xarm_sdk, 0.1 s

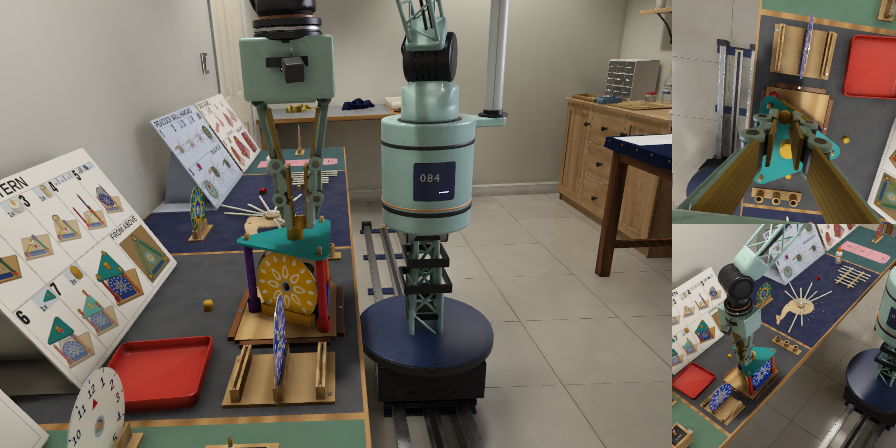R 859 -341 206, 1 -1 -100, 0 -100 1, 17. Camera 1536 -278 429, -94 -1 -34, 0 100 -4
arm.set_servo_cartesian([859.0, -341.4, 205.9, 179.6, -0.5, 0.2])
arm.set_gripper_position(82)

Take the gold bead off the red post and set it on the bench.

arm.set_servo_cartesian([852.4, -392.7, 207.9, 179.9, -0.3, 0.1])
arm.set_gripper_position(1)
